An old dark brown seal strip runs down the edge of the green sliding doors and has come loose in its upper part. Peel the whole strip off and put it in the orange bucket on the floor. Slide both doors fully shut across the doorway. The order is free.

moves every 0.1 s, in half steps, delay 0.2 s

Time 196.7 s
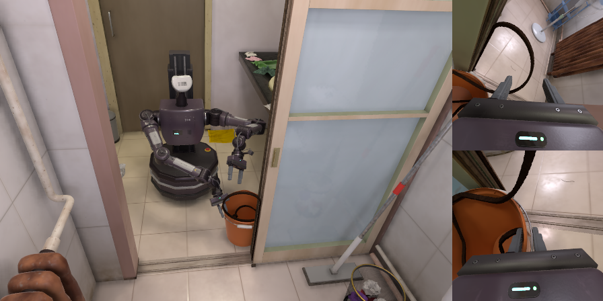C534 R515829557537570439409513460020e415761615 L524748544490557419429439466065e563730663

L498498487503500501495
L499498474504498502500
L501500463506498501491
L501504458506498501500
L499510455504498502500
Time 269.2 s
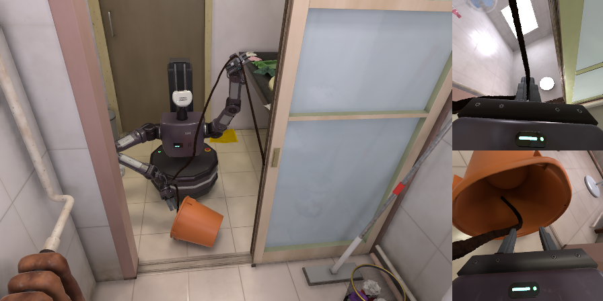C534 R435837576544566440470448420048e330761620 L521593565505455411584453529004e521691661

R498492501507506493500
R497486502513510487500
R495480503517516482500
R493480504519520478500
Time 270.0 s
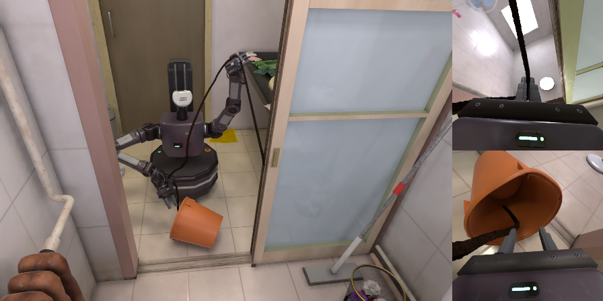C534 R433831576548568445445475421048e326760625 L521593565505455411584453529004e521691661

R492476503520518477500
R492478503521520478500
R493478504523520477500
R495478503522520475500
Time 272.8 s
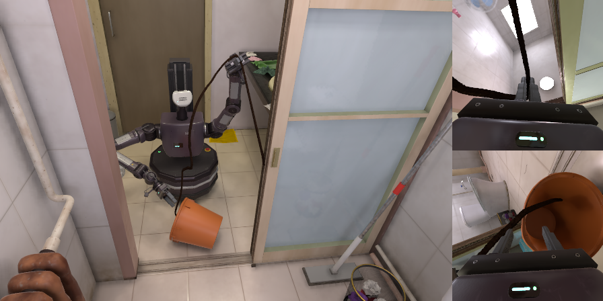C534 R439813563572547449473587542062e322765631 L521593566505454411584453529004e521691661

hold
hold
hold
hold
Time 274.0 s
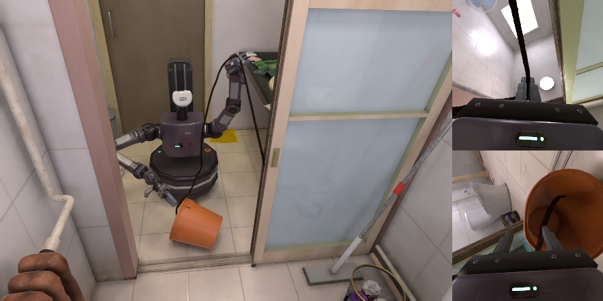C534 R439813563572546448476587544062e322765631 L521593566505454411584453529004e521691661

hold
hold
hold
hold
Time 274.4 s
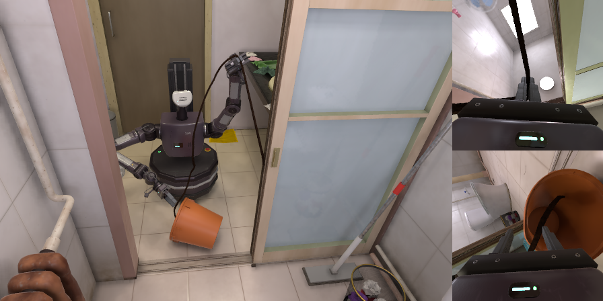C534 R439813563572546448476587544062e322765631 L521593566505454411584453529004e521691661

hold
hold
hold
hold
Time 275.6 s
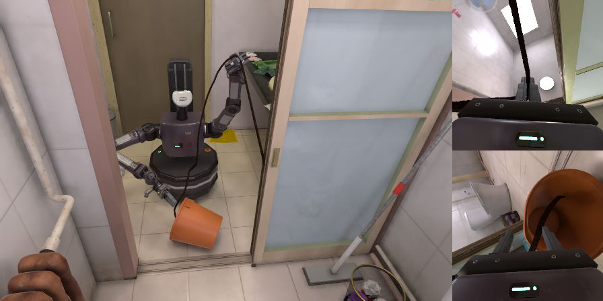C534 R439813563572546448476587544062e322765631 L521593566505454411584453529004e521691661

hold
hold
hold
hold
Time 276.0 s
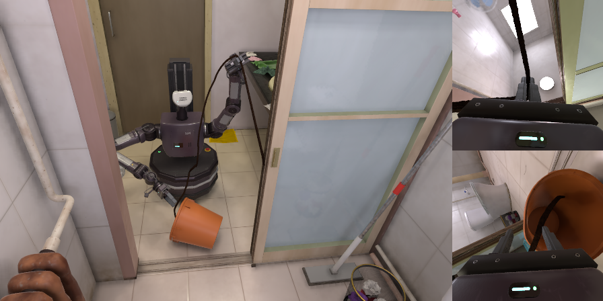C534 R439813563572546448476587544062e322765631 L521593566505454411584453529004e521691661

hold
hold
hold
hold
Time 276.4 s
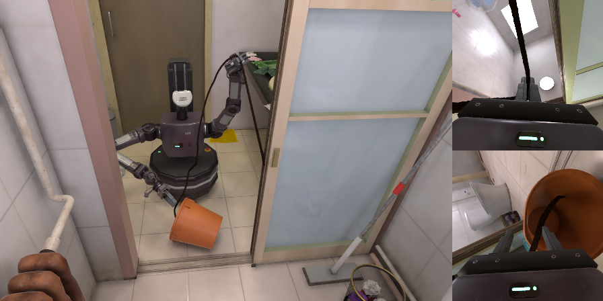C534 R439813563572546448476587544062e322765631 L521593566505454411584453529004e521691661

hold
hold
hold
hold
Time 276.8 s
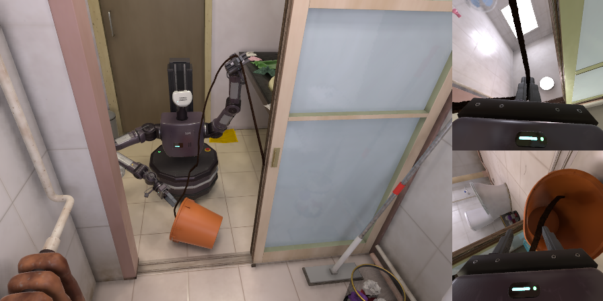C534 R439813563572546448476587544062e322765631 L521593566505454411584453529004e521691661

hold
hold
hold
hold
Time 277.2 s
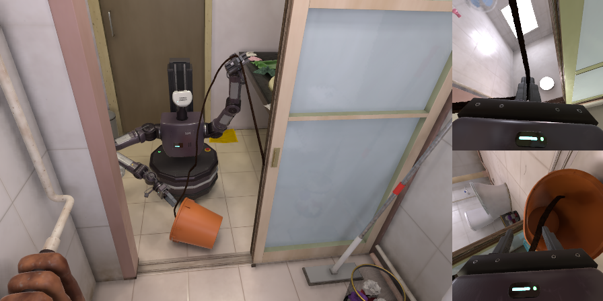C534 R439813563572546448476587544062e322765631 L521593566505454411584453529004e521691661

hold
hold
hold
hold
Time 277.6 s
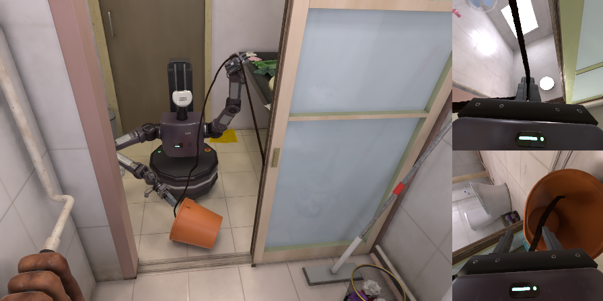C534 R439813563572546448476587544062e322765631 L521593566505454411584453529004e521691661

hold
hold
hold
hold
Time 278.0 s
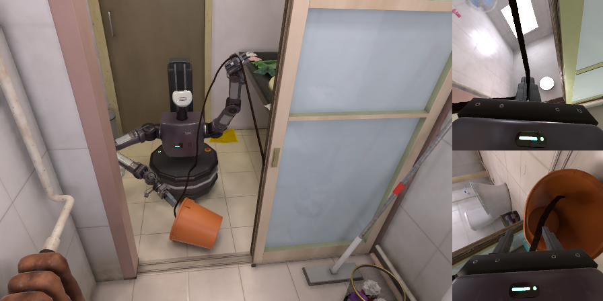C534 R439813563572546448476587544062e322765631 L521593566505454411584453529004e521691661

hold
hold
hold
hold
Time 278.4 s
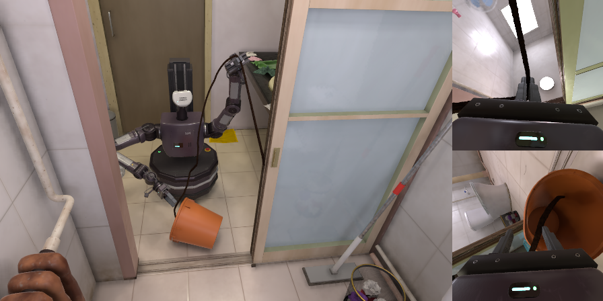C534 R439813563572546448476587544062e322765631 L521593566505454411584453529004e521691661

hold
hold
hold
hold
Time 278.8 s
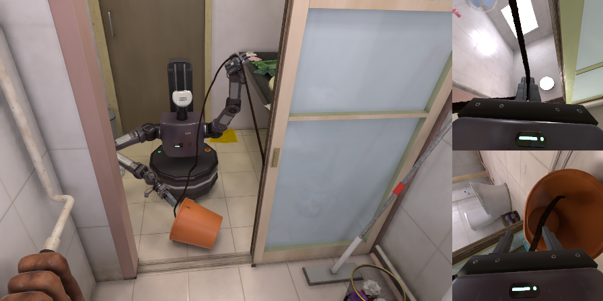C534 R439813563572546448476587544062e322765631 L521593566505454411584453529004e521691661

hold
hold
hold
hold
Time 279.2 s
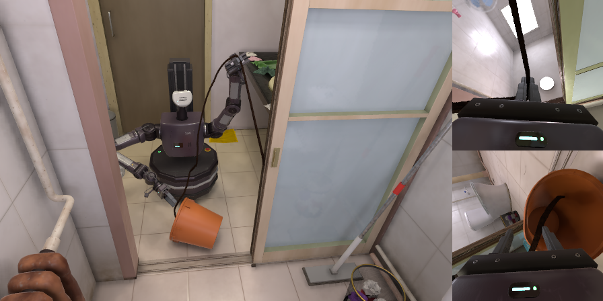C534 R439813563572546448476587544062e322765631 L521593566505454411584453529004e521691661

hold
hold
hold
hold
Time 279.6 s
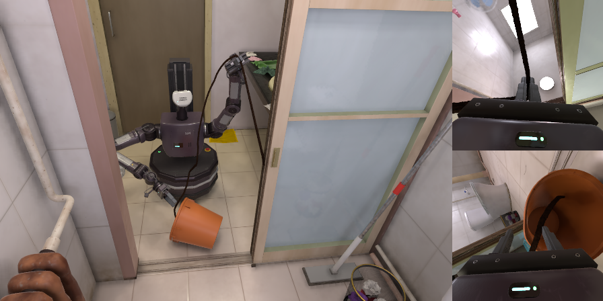C534 R439813563572546448476587544062e322765631 L521593566505454411584453529004e521691661

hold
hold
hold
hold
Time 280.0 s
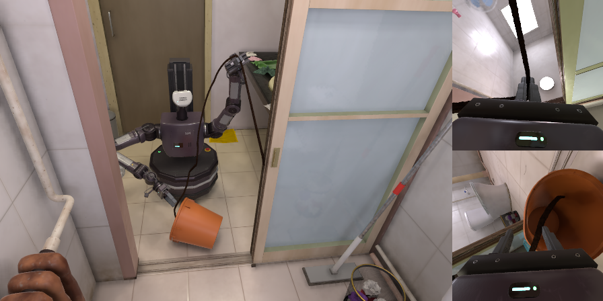C534 R439813563572546448476587544062e322765631 L521593566505454411584453529004e521691661

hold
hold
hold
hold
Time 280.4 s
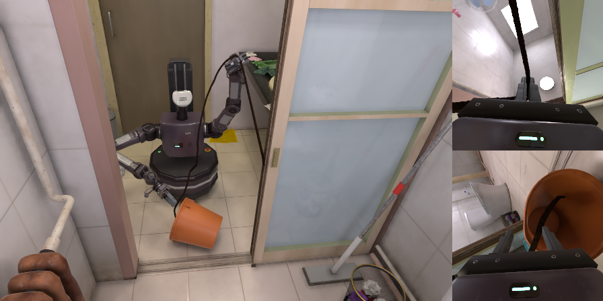C534 R439813563572546448476587544062e322765631 L521593566505454411584453529004e521691661

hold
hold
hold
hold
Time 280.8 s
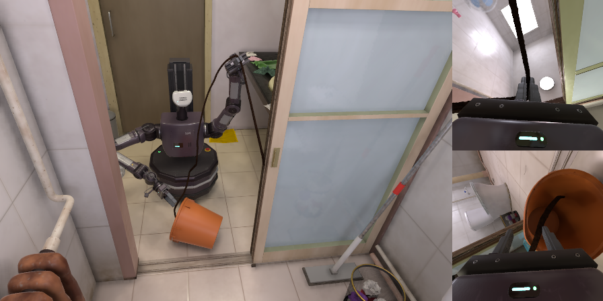C534 R439813563572546448476587544062e322765631 L521593566505454411584453529004e521691661

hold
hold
R499502496503500498497
R501506487509500496494e507494488
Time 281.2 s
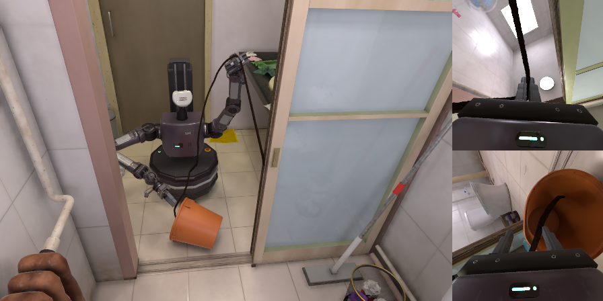C534 R439813563572546448476587544062e322765631 L521593566505454411584453529004e521691661

R500512476514502495500
R500514468518504495500
R499518467523502494500
R501516466522502493494
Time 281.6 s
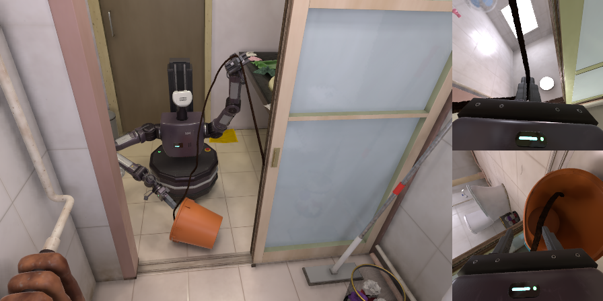C534 R439816558573549452479582553055e324765628 L521593566505454411584453529004e521691661

R505516468520502494500
R509518470517502496494
R516518477508502497500
R522518483503502498494
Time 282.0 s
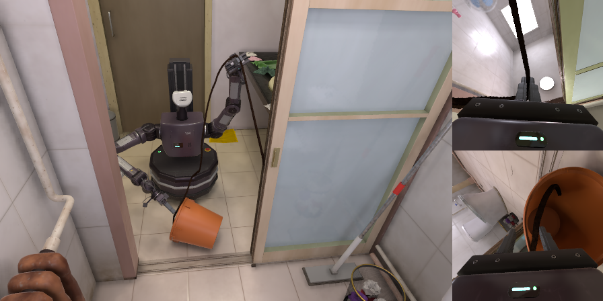C534 R440820550575552459484574565043e329766623 L521593566505454411584453529004e521691661

R528518484
R530516484
R530518487
R527520489
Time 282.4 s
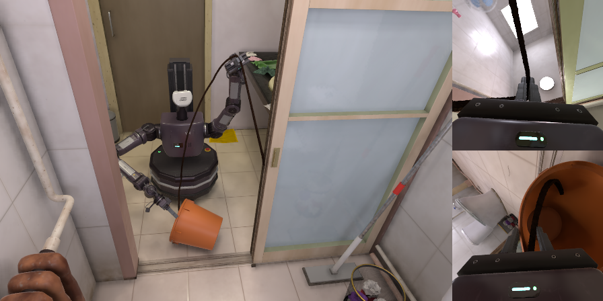C534 R446824546575552459485573566038e335769618 L521593566505454411584453529004e521691661

R519520492
R509516496
R502510499
hold
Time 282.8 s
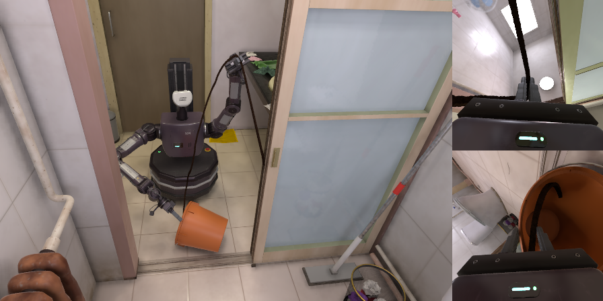C534 R451827544575552459485574566038e339771615 L521593566505454411584453529004e521691661

R499504503
hold
hold
hold
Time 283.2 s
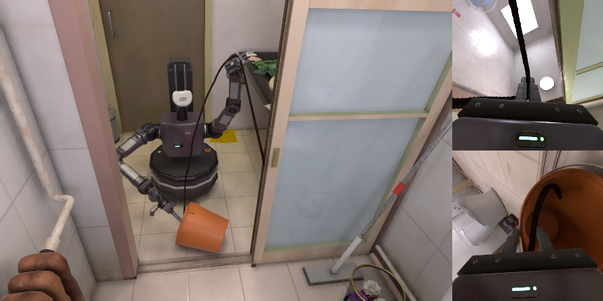C534 R451827544575552459486574566038e339771615 L521593566505454411584453529004e521691661

hold
R499502503501498502492
hold
hold
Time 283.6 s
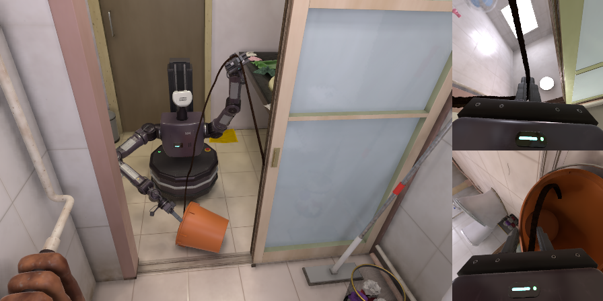C534 R451827544575552459485574566038e339771615 L521593566505454411584453529004e521691661

R499506506501500502492
hold
R497510507502500503492
hold
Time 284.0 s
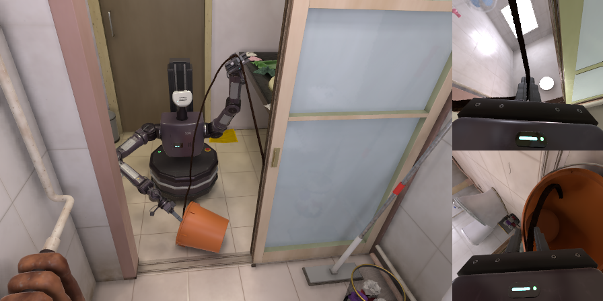C534 R451826543575551459486574566027e339771615 L521593566505454411584453529004e521691661

R496516508502500503492
hold
R496520508505498504493
hold
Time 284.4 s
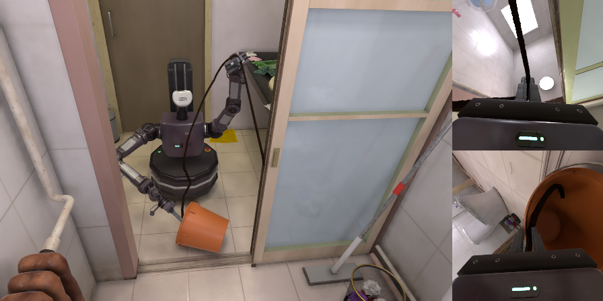C534 R452825543575550458486575565016e339771615 L521593566505454411584453529004e521691661

R495522511505500504495
hold
R495522511506498506500
hold
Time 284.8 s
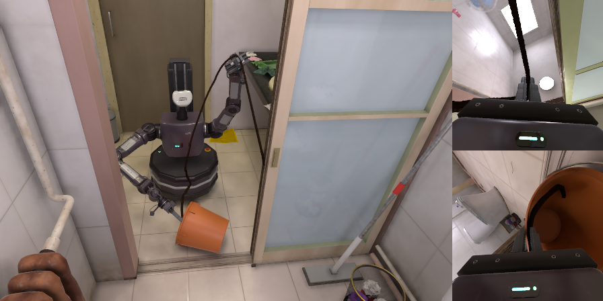C534 R451825543576549457487575564010e339771615 L521593566505454411584453529004e521691661

R495522511506500506496
hold
hold
hold
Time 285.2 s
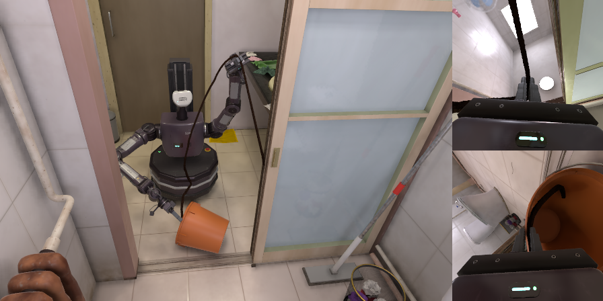C534 R451825543575550457486575564010e339771615 L521593566505454411584453529004e521691661

hold
hold
hold
hold
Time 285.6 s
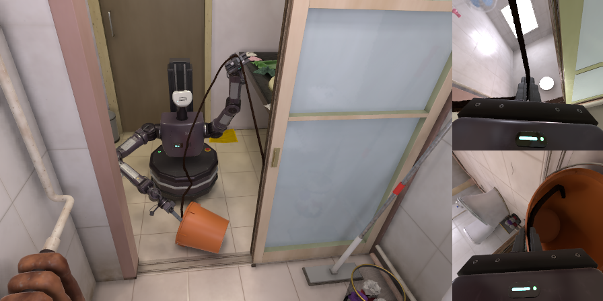C534 R451825543575550457486575564010e339771615 L521593566505454411584453529004e521691661

hold
hold
R498520511
hold
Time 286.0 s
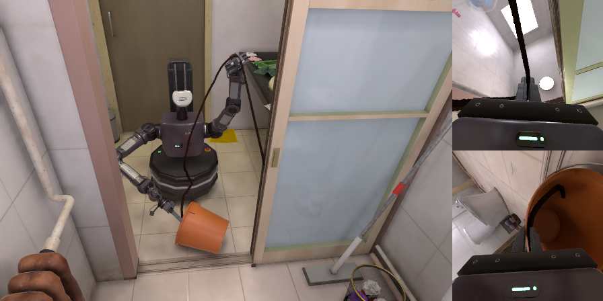C534 R451825543575550457486575564010e339771615 L521593566505454411584453529004e521691661

hold
hold
hold
hold
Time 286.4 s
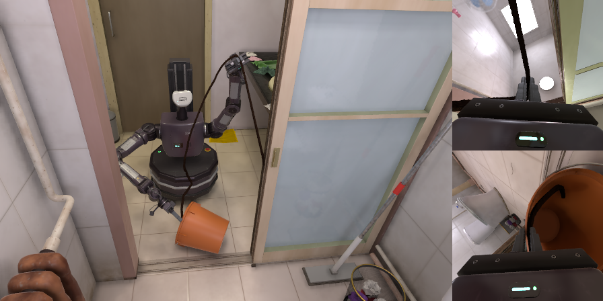C534 R451825543575550457486575564010e339771615 L521593566505454411584453529004e521691661

hold
hold
hold
hold
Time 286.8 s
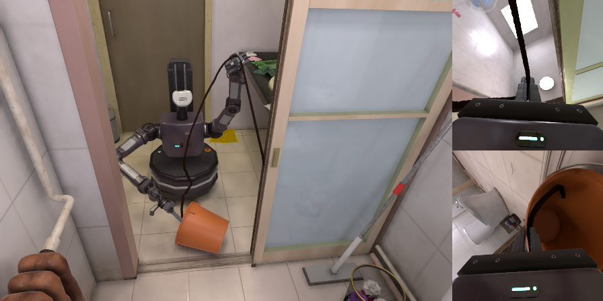C534 R451825543575550457486575564010e339771615 L521593566505454411584453529004e521691661

hold
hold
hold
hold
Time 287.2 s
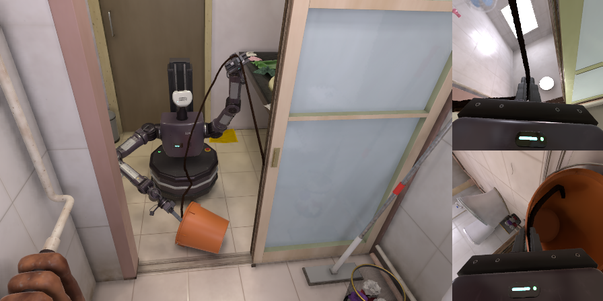C534 R451825543575550457486575564010e339771615 L521593566505454411584453529004e521691661

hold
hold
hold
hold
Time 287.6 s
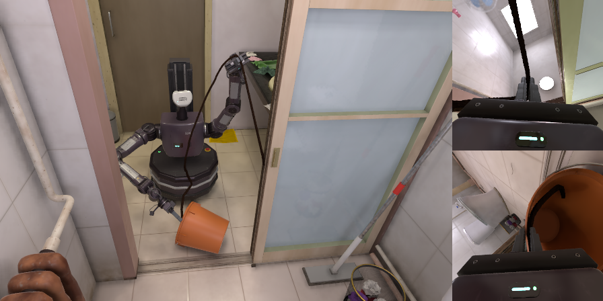C534 R451825543575550457486575564010e339771615 L521593566505454411584453529004e521691661

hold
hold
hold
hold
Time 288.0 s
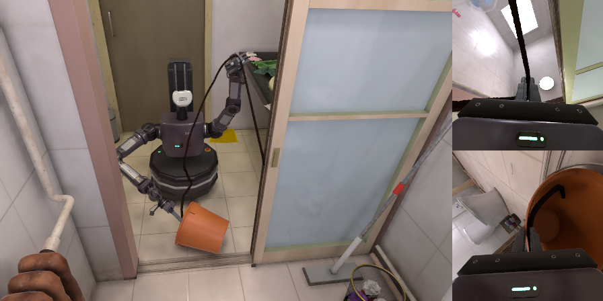C534 R451825543575550457486575564010e339771615 L521593566505454411584453529004e521691661

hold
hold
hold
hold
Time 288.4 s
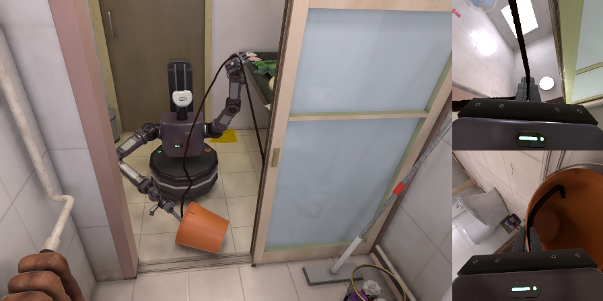C534 R451825543575550457486575564010e339771615 L521593566505454411584453529004e521691661

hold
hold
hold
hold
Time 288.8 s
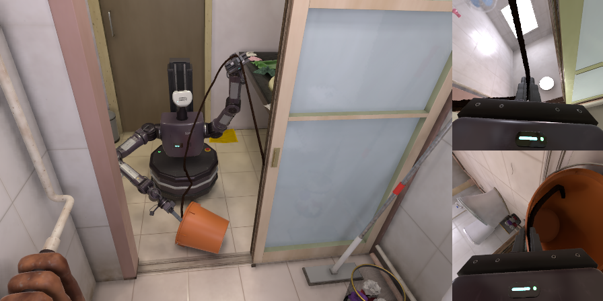C534 R451825543575550457486575564010e339771615 L521593566505454411584453529004e521691661

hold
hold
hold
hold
